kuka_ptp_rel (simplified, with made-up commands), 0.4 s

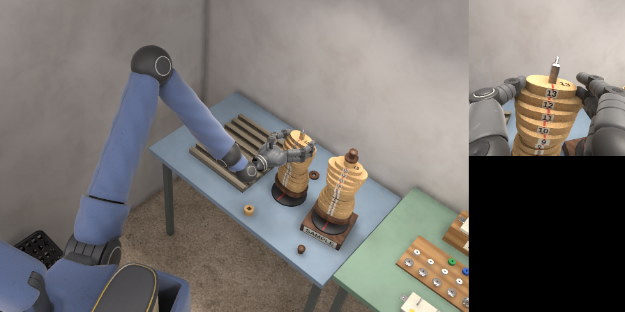R joints -4 129 -123 120 -20 -69 -49, -372 -980 319, -52 -86 -1, -85 51 12, 93, tips 0 -49 178, 15 66 178, -15 66 178. Torso joints 501. Base. Camera -445 397 1645, 15 -67 -73, -96 -29 7

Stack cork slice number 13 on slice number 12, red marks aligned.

PTP_REL {A1 -0.20, A2 -0.10, A3 -0.08, A4 -0.07, A5 0.28, A6 0.06, A7 0.00}
GRIP(110.0)
SET_thumb({thumb_x 0.0, thumb_y -36.6, thumb_z 5.2})
SET_index({index_x 0.0, index_y 11.1, index_z 2.0})
SET_middle({middle_x 0.0, middle_y 21.1, middle_z 3.8})
